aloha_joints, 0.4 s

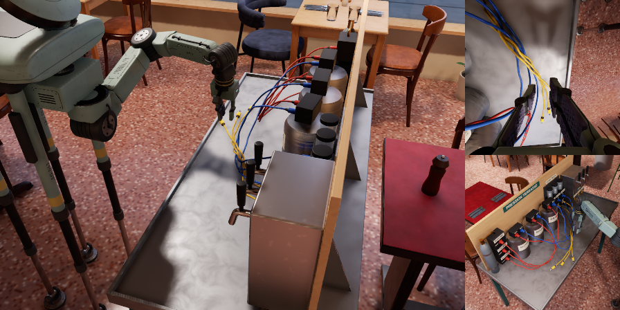R joints -88 110 74 111 -105 -104 -112, 592 249 158, -3 20 -98, -100 6 5, 26. Torso joints 571. Base. Camera 978 -901 922, -24 75 -62, 95 30 0
[-1.543, 1.920, 1.291, 1.941, -1.831, -1.809, -1.950, 0.21, 0.571, 0.000, 0.000, 0.000]

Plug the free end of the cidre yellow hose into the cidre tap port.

[-1.684, 1.877, 1.430, 1.842, -1.753, -1.794, -2.149, 0.21, 0.569, 0.000, 0.000, 0.000]
